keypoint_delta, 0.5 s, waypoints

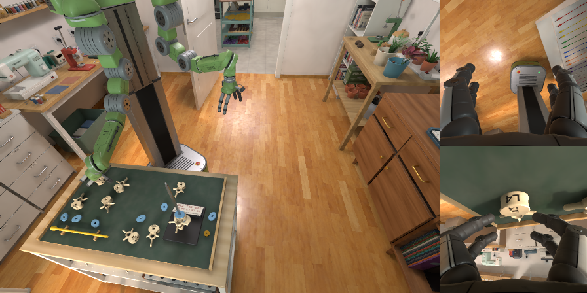R -701 823 609, -57 77 30, -47 0 -88, 59, tips 18 -37 138, 18 38 138, -18 38 138, -18 -38 138. L 21 656 946, 0 100 0, -63 0 -77, 126, tips 18 74 147, 18 -74 147, -18 -74 147, -18 74 147. Base. Camera 877, -4 72 69, 100 6 0

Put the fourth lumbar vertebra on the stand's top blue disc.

R500522497492499486507499514t500508497i500497499m500497499r500503499 L500500500 B500500500
